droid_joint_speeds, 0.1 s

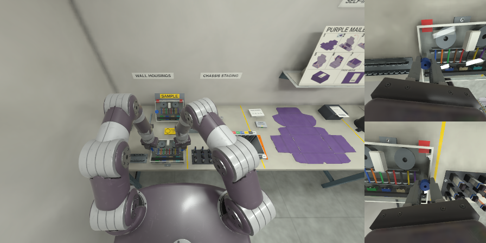R joints -28 44 29 87 -1 21 -165, 412 -1 63, 0 -1 -100, 26 -97 1, 25. L joints 1 35 38 93 2 14 164, 412 192 62, -1 -1 -100, -23 -97 1, 25. Torso joints 796. Base. Head 0 52. Camera 19 1 846, 62 0 -78, 0 -100 0

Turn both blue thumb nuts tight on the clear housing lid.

[0.00, 0.00, 0.00, 0.00, 0.00, 0.00, 0.00, 0.92, 0.00, 0.00, 0.00, 0.00, 0.00, 0.00, 0.00, 0.87, 0.000, 0.000, 0.000, 0.00, 0.00, 0.00]
